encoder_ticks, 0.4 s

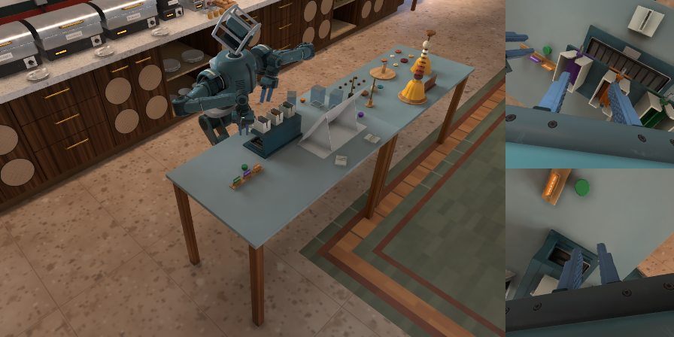R joints 115 68 -100 115 -77 98 93, 391 -305 181, 1 -1 -100, -71 -70 0, 22. L joints 112 12 -81 98 112 -78 -81, 355 -101 269, 2 -37 -93, -14 92 -37, 56. Torso joints 294. Base. Camera 1575 -1440 1362, -53 53 -66, 72 69 -2
3352,2818,912,3355,1177,3162,3102,22,3317,2179,1125,3166,3323,1165,1122,56,294,0,0,2048

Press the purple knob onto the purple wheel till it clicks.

3353,2818,913,3355,1178,3163,3103,22,3328,2383,1110,3252,3336,1135,1216,56,294,0,0,2048
